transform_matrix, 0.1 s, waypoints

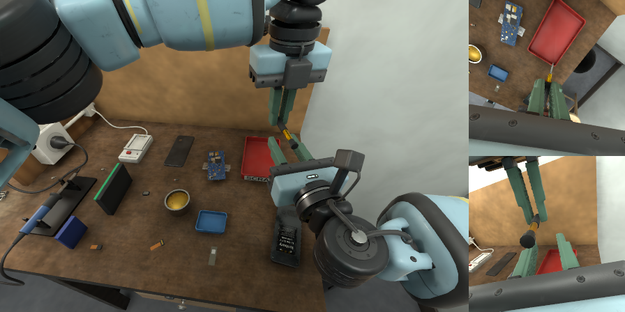R 545 -42 147, 94 34 0, 34 -94 0, 32. L 566 -27 190, -1 0 -100, 33 -94 0, 9. Base. Head 8 45. Camera 236 11 410, 70 10 -71, 14 -99 0
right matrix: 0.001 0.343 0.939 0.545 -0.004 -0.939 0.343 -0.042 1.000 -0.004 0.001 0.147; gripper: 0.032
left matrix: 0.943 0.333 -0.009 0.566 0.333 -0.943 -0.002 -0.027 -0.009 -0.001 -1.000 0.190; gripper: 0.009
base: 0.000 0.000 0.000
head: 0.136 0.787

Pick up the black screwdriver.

right matrix: -0.005 0.345 0.939 0.544 -0.006 -0.939 0.345 -0.037 1.000 -0.004 0.007 0.147
left matrix: 0.942 0.336 -0.004 0.568 0.336 -0.942 -0.002 -0.028 -0.004 0.000 -1.000 0.158; gripper: 0.000
base: 0.001 0.000 0.000
head: 0.140 0.781
